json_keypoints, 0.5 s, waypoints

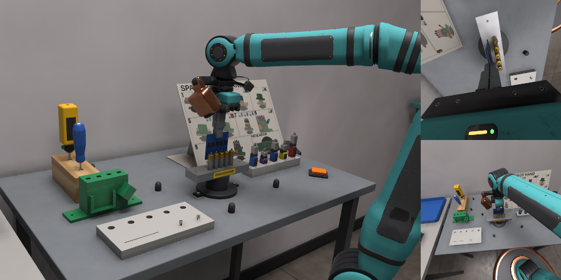R 421 230 170, 0 1 -100, -99 -10 0, 1. Camera -465 864 474, 79 -54 -29, -55 -83 7
{"arm": {"points": [421.7, 229.0, 290.5, 431.7, 231.1, 170.5, 411.2, 229.1, 170.5]}}

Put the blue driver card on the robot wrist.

{"arm": {"points": [421.9, 227.6, 273.6, 432.1, 229.1, 153.6, 412.2, 227.1, 153.5]}}
